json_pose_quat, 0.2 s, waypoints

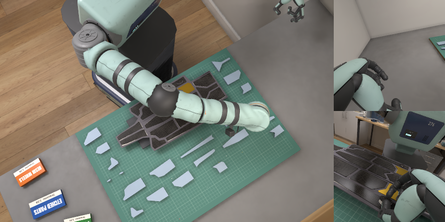R 531 -142 53, -19 -44 -88, -94 34 3, 2, tips 15 28 91, 16 48 92, 6 37 56. L 544 303 134, 5 -50 -87, -99 -10 0, 26, tips 13 -12 91, 13 -66 92, 6 -37 62. Base. Camera 584 -419 1016, -17 21 -96, 78 62 0
{"right": {"position": [0.531, -0.142, 0.053], "rotation": [0.212, 0.559, -0.791, 0.129], "gripper": 0.002, "thumb": [0.015, 0.028, 0.091], "index": [0.016, 0.048, 0.092], "middle": [0.006, 0.037, 0.056]}, "left": {"position": [0.544, 0.303, 0.134], "rotation": [0.175, 0.717, -0.647, 0.191], "gripper": 0.026, "thumb": [0.013, -0.012, 0.091], "index": [0.013, -0.066, 0.092], "middle": [0.006, -0.037, 0.062]}, "base": [0.000, 0.000, 0.000]}

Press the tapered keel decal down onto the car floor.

{"right": {"position": [0.531, -0.143, 0.047], "gripper": 0.000, "thumb": [0.015, 0.032, 0.089], "index": [0.016, 0.045, 0.091]}, "left": {"rotation": [0.174, 0.717, -0.647, 0.190], "gripper": 0.027, "thumb": [0.013, -0.012, 0.090]}}
